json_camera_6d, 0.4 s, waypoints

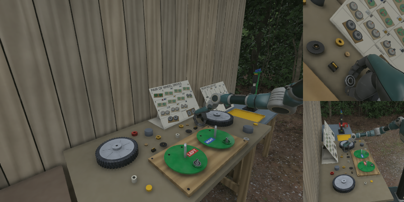R 338 158 1037, 5 95 32, -79 -16 60, 27, tips 15 20 125, 24 62 126, 7 61 126, -10 40 66, -22 39 59. Base. Camera 501, -5 -95 -31
{"arm": {"position": [0.338, 0.158, 1.037], "rotation": [-0.615, 0.277, -0.738, -0.787, -0.158, 0.597], "gripper": 0.027, "thumb": [0.015, 0.020, 0.125], "index": [0.024, 0.062, 0.126], "middle": [0.007, 0.061, 0.126], "ring": [-0.010, 0.040, 0.066], "little": [-0.022, 0.039, 0.059]}, "base": [0.000, 0.000, 0.000]}

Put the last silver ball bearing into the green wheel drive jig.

{"arm": {"position": [0.349, 0.136, 1.018], "rotation": [-0.718, 0.251, -0.650, -0.694, -0.186, 0.695], "gripper": 0.010, "thumb": [0.016, 0.041, 0.121], "index": [0.023, 0.052, 0.124], "middle": [0.006, 0.056, 0.122], "ring": [-0.010, 0.040, 0.061], "little": [-0.020, 0.039, 0.056]}, "base": [0.000, 0.000, 0.000]}
